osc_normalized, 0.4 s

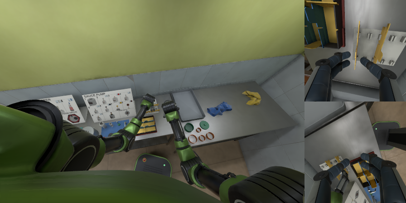R 492 -13 200, -1 0 -100, -100 -6 1, 26, tips 0 -22 145, 12 21 146, -12 21 146. L 579 122 86, -5 -19 -98, 92 37 -12, 23, tips 0 21 145, 12 -20 147, -12 -19 147. Base. Camera 102 16 970, 53 12 -84, 22 -98 0

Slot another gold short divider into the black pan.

[0.000, 0.000, 0.000, 0.000, 0.000, 0.000, 0.59, 0.000, 0.000, 0.000, 0.000, 0.000, 0.000, 0.000, 0.000, 0.000, -0.002, -0.001, -0.129, -0.005, -0.007, -0.008, 0.85, 0.000, -0.026, 0.004, 0.000, 0.032, 0.000, 0.000, 0.032, 0.000, 0.000, 0.000, 0.000]
